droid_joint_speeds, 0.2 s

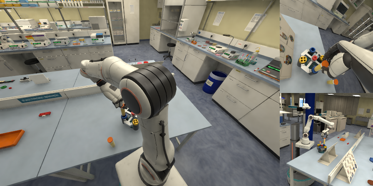R joints -14 7 103 -64 132 109, 436 14 261, 0 -2 -100, -79 -61 1, 25, tips 21 43 175, 33 88 177, 9 90 178, -15 61 79, -31 59 72. Torso joints 537. Base. Camera 13 115 759, 63 -37 -68, -50 -86 0

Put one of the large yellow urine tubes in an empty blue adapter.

[0.02, 0.09, -0.02, 0.00, 0.00, -0.03, 0.93, 0.000, 0.000, 0.000, 0.000, 0.000, 0.000, 0.000, 0.000, 0.000, 0.000, 0.000, 0.000, 0.000, 0.000, 0.000, 0.000, 0.000, 0.000, 0.00]
